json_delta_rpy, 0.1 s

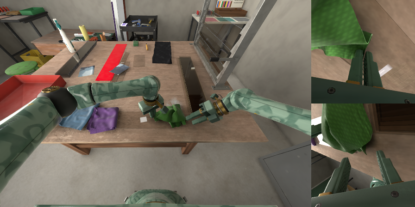R 453 -176 48, -2 71 -71, -1 -71 -71, 46. L 502 17 19, 3 -4 -100, -50 86 -4, 4. Base. Head 0 50. Camera 182 0 498, 64 0 -77, 0 -100 0

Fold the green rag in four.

{"left": {"grip": 0.05}}
